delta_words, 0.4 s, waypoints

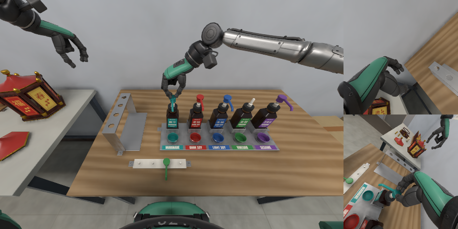R 7 278 367, -2 100 1, -100 -2 6, 8, tips 15 35 124, 24 59 125, 7 58 124, -10 40 66, -21 39 59. L -367 186 457, 1 100 0, -21 0 -98, 39, tips 15 -20 125, 24 -74 125, 6 -74 125, -10 -40 66, -21 -39 60. Base. Head 0 41. Camera 520, 0 73 68, 100 0 0

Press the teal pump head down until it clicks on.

R up 4 tipnear 1 ccw 2 tipright 1 open 42t500483500i500523499m500526501r500500500l500500500 L right 1 down 1 away 2 tipaway 0t500499500i500500500m500500500r500500500l501500500 B500500500
